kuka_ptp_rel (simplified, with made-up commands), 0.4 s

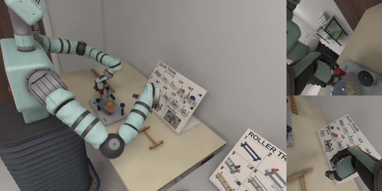R joints 28 55 -12 106 88 -87 25, 501 -300 167, -1 0 -100, 87 50 -1, 28, tips 13 19 105, 20 59 105, 5 60 105. L joints 72 29 -71 89 155 -138 -70, 363 75 117, 0 0 -100, 95 -32 0, 18, tips 13 -23 105, 20 -53 106, 5 -54 105. Torso joints 287. Base. Camera -8 -872 807, 49 64 -59, 82 -56 7

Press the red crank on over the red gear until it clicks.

R: PTP_REL {A1 0.03, A2 -0.01, A3 -0.03, A4 0.03, A5 -0.02, A6 -0.02, A7 0.06}
R: GRIP(28.1)
L: PTP_REL {A1 0.01, A2 0.37, A3 -0.51, A4 -0.19, A5 -0.18, A6 0.85, A7 1.33}
L: GRIP(3.1)
L: SET_thumb({thumb_x 1.0, thumb_y 1.0, thumb_z 1.0})
